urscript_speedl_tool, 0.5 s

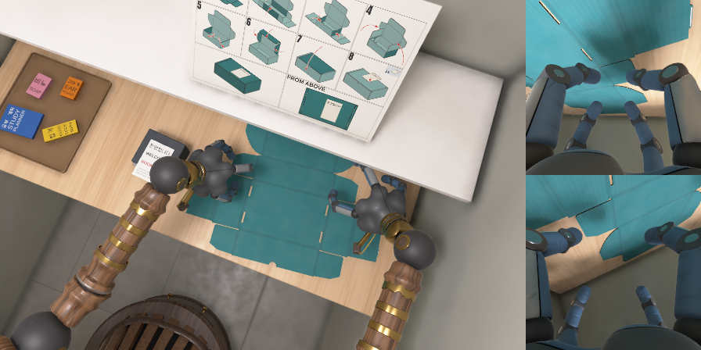R 259 1019 200, -17 77 62, -21 -64 74, 125, tips 0 -72 179, 72 0 179, 0 72 179, -72 0 179. L -91 1049 254, 40 88 25, -91 42 -2, 59, tips 0 39 179, 39 0 179, 0 -40 179, -40 0 179. Base. Camera 1134, 0 97 22, 100 0 0

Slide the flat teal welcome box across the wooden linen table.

speedl(in_tool([-0.028, -0.017, 0.090, 0.00, 0.00, 0.00]), a=5) # right
rq_move(92) # right
set_thumb([0.000, 0.000, 0.000]) # right
set_index([0.000, 0.000, 0.000]) # right
set_middle([0.000, 0.000, 0.000]) # right
set_ring([0.000, 0.000, 0.000]) # right
speedl(in_tool([-0.029, 0.016, 0.087, 0.00, 0.00, 0.00]), a=5) # left
rq_move(177) # left
set_thumb([0.000, 0.000, 0.000]) # left
set_index([0.000, 0.000, 0.000]) # left
set_middle([0.000, 0.000, 0.000]) # left
set_ring([0.000, 0.000, 0.000]) # left
set_base([0.000, 0.000, 0.000])
